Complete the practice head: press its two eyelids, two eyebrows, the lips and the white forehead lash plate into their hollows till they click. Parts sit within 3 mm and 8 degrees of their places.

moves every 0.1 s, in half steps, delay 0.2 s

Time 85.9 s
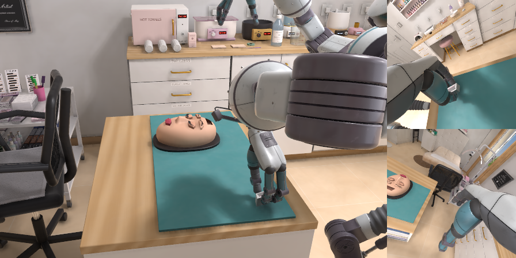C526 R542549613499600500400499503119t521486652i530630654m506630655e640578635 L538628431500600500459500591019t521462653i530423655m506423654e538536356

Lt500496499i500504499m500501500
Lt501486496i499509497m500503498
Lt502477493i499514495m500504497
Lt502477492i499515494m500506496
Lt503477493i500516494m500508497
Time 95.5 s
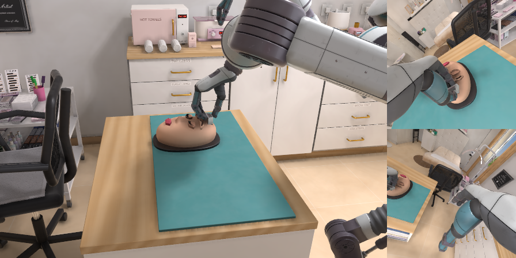C526 R542549613499600500400499503119t521486652i530630654m506630655e640578635 L507612524499600500598501518019t521463653i529424655m506424654e528525419

Lt500503500i501495500
Lt501500500i501495500m500497500
L499500498m500497501
L500500496t500499500i501495501
L501498497
L499494498m499498501
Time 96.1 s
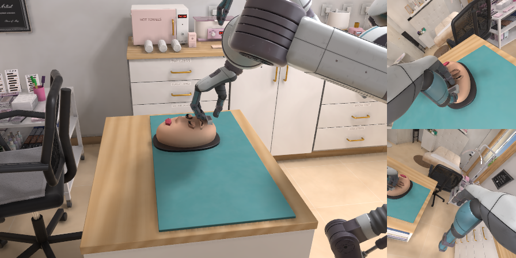C526 R542549613499600500400499503119t521486652i530630654m506630655e640578635 L507612524499600500598501517027t522466653i530420654m506419654e528525419

L500492500
L504490500502502499500m499500500
L507492500501504497500i500501500m500501499
L510494501i500502500
L508498502500502500500
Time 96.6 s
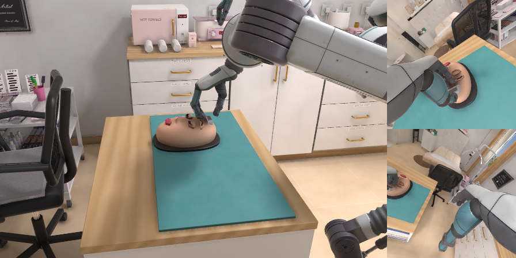C526 R541549613499600500400499503119t521486652i530630654m506630655e640578635 L508610524499600500599501517029t521466653i530416655m505417655e528524417

hold
hold
hold
L501500502499502498500t500499501i500503500m500502501
Lt500496501i500506500m500504501
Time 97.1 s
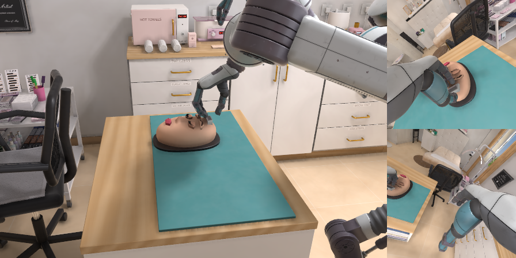C526 R542549613499600500400499503119t521486652i530630654m506630655e640578635 L509610524500600500599500516028t521466653i530418655m505418654e529524417

L502502503t500496500m500505500
L501504502t500494500i500506500m500506500
Lt500494500i500506500m500506500
L500502500t500495500i500506500m500505500
L500502500t500494500i500506500m500506500
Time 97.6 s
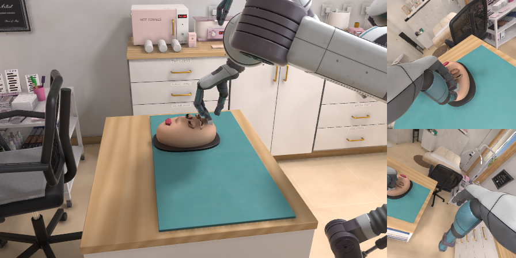C526 R542549613499600500400499503119t521486652i530630654m506630655e640578635 L510611524500600500599500515015t521460654i530425655m505425655e528525418

L500504500t500494500i500506500m500506500
L500504500t500494500i500506500m500506500
L500506500t500494499i500505499m500506499
L500510500t500496499m500502499
L500516500t501490496i499507497m501503498
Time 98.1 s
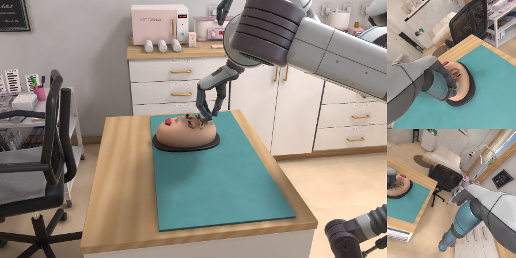C526 R542549613499600500400499503119t521486652i530630654m506630655e640578635 L509611524500600500599500515000t522452654i530434655m505434655e528525418

L500522500t502483494i499512496m501505498
L502526499t502482493i499513495m501505498e498508504
L503532498t502490497i499508497m500502499e497510506
L504536500t501498499i500502499m500498501e495516507
L504538500t501500500i501500500e495516507
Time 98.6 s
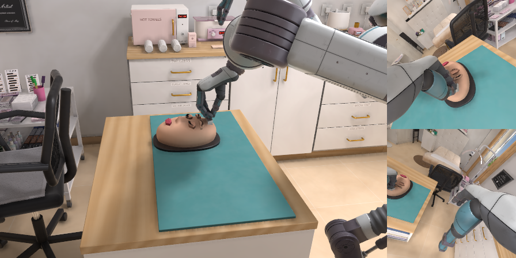C526 R542548613499600500400499503119t521486652i530630654m506630655e640578635 L509612524499600501599501515000t521449652i530437654m506438653e528525418

Li501500500
Lt501499499
Lt500498499
L505530501t500499499i500499501m499498501
L509494499498502497500t500509501i501488503m499488503
L515452494499502498500t500528502i501471503m499472503e511470487
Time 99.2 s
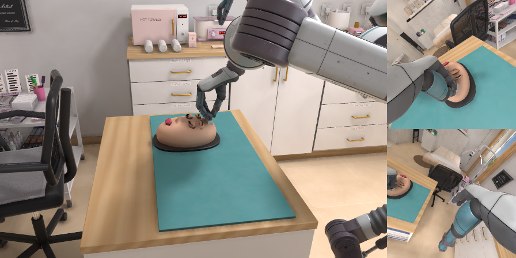C526 R542548613499600500400499503119t521486652i530630654m506630655e640578635 L509612524498600501599502515000t520451652i530437654m506436653e528525418

L530414487t500540501i500463501m500461501e521444476
L550398482499502498500t500533499i499465498m501472499e524438474
L558412480498504497500m501481498e515464475
L551430484498504497500t501507499e501496474
L539452487m500495499e498506485
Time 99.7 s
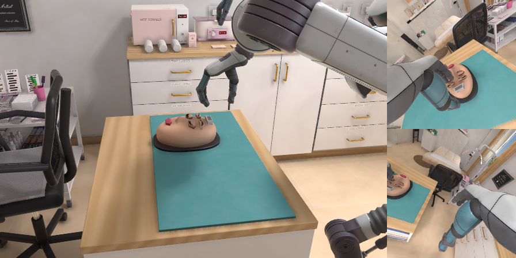C526 R542548613499600500400499503119t521486652i530630654m506630655e640578635 L518594521499600501599501513075t521491653i530394655m506397655e532515413

L529464490498502497500t501500501i500501500
L524474493t500499500
L519482496t500499500
L510492497
hold
